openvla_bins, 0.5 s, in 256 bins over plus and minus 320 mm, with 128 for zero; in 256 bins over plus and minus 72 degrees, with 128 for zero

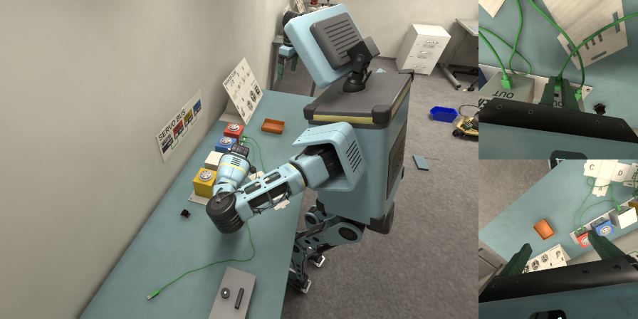R 217 -397 1110, 0 73 69, -62 54 -57, 110. L -55 111 1120, -25 65 72, -31 65 -70, 14. Base. Camera 914, 0 -73 -69

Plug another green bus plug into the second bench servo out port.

128 128 128 128 128 128 255 122 127 128 128 128 128 0 128 128 128
